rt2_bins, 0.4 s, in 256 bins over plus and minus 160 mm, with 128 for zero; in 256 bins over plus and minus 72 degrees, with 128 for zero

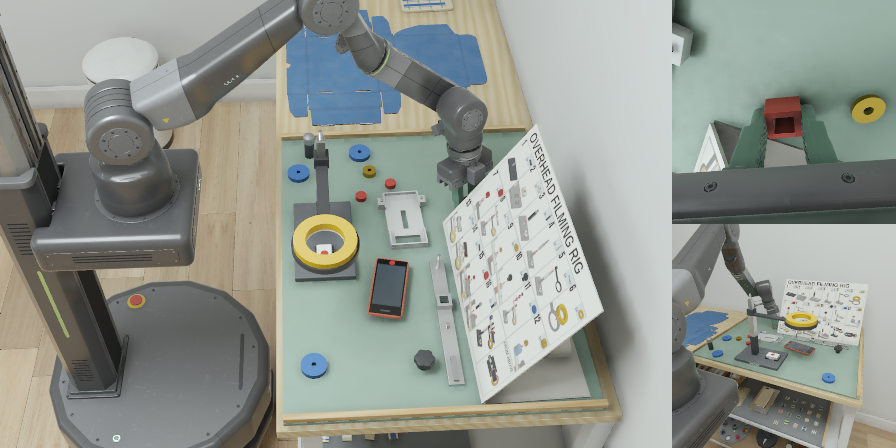R 724 24 27, 11 -17 -98, 84 55 0, 27. Base. Camera 411 -1125 1285, 2 66 -75, 100 -4 -1

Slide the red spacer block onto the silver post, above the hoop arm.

0 124 127 169 128 128 118 255 128 128 128
